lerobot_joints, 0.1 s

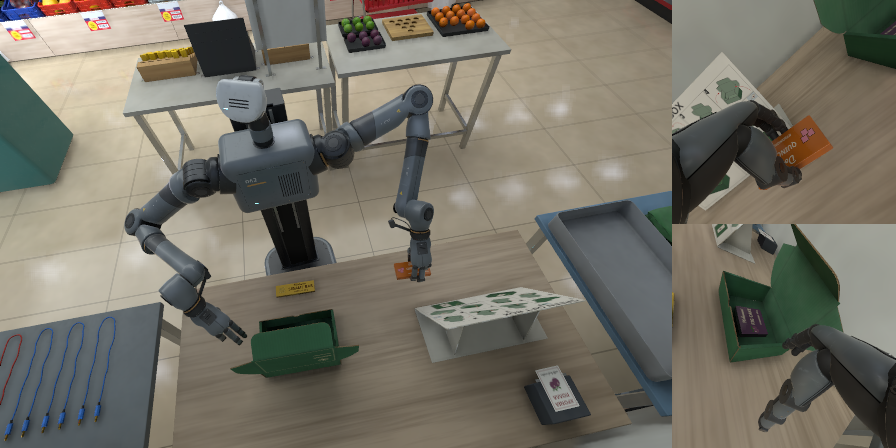R joints -8 60 -4 135 61 -66 -1, 458 -256 936, 0 0 -100, 78 63 0, 96, tips 16 -13 122, 29 106 124, 6 107 125, -13 40 67. L joints 74 121 -117 135 35 -18 57, 424 393 923, 0 0 -100, -99 15 0, 53, tips 17 -12 124, 27 -81 125, 6 -82 124, -14 -43 57. Torso joints 675. Base. Camera 846 36 1975, -54 12 -83, 26 96 -4
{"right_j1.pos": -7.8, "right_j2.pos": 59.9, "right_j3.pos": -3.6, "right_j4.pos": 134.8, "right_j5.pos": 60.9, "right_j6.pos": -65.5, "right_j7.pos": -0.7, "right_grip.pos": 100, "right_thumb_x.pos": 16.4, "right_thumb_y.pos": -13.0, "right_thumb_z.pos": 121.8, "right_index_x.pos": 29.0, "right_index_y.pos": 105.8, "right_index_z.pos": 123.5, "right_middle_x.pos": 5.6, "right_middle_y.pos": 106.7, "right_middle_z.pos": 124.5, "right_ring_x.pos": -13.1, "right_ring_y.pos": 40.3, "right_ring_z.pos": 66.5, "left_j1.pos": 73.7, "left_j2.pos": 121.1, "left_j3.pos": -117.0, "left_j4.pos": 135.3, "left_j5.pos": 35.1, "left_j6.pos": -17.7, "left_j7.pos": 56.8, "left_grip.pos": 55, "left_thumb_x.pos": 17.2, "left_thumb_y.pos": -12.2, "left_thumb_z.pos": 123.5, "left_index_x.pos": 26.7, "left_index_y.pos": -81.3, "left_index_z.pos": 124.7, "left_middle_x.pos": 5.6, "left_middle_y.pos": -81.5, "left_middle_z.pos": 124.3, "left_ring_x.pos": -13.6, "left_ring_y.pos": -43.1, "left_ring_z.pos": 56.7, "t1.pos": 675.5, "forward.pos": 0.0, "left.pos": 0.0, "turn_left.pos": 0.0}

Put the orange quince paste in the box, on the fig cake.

{"right_j1.pos": -7.8, "right_j2.pos": 59.9, "right_j3.pos": -3.5, "right_j4.pos": 134.8, "right_j5.pos": 60.9, "right_j6.pos": -65.5, "right_j7.pos": -0.8, "right_grip.pos": 100, "right_thumb_x.pos": 16.5, "right_thumb_y.pos": -13.1, "right_thumb_z.pos": 121.9, "right_index_x.pos": 29.2, "right_index_y.pos": 106.2, "right_index_z.pos": 123.0, "right_middle_x.pos": 5.6, "right_middle_y.pos": 107.0, "right_middle_z.pos": 124.4, "right_ring_x.pos": -13.3, "right_ring_y.pos": 40.3, "right_ring_z.pos": 66.6, "left_j1.pos": 76.9, "left_j2.pos": 113.4, "left_j3.pos": -117.6, "left_j4.pos": 135.8, "left_j5.pos": 27.4, "left_j6.pos": -24.0, "left_j7.pos": 69.4, "left_grip.pos": 39, "left_thumb_x.pos": 19.5, "left_thumb_y.pos": -31.2, "left_thumb_z.pos": 121.3, "left_index_x.pos": 25.7, "left_index_y.pos": -71.3, "left_index_z.pos": 123.8, "left_middle_x.pos": 5.6, "left_middle_y.pos": -72.7, "left_middle_z.pos": 122.5, "left_ring_x.pos": -13.5, "left_ring_y.pos": -43.2, "left_ring_z.pos": 56.7, "t1.pos": 675.5, "forward.pos": 0.1, "left.pos": 0.0, "turn_left.pos": 0.0}
